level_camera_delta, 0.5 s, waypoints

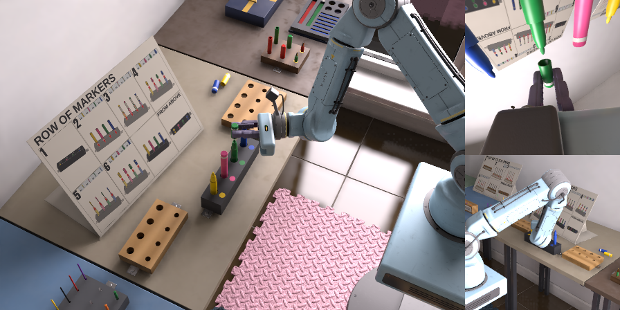R 14 1044 897, -100 1 -6, 6 1 -100, 15. Base. Camera 1207, 0 79 61, 100 0 0

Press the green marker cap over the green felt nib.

R500521499499500499485 B500500500
